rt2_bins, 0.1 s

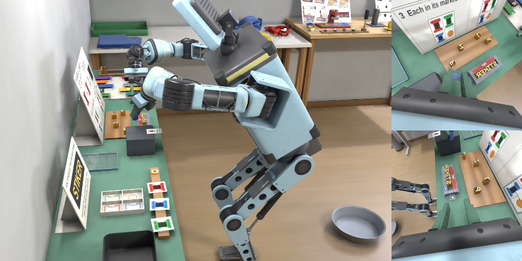R 495 -290 891, 0 71 -70, 100 0 0, 34. L 512 -19 912, 42 -40 -82, -68 -73 0, 19. Base. Camera 530 1625 1672, -14 -88 -46, -99 15 2

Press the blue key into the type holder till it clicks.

0 128 128 128 128 128 128 176 125 115 127 128 128 114 255 128 128 128
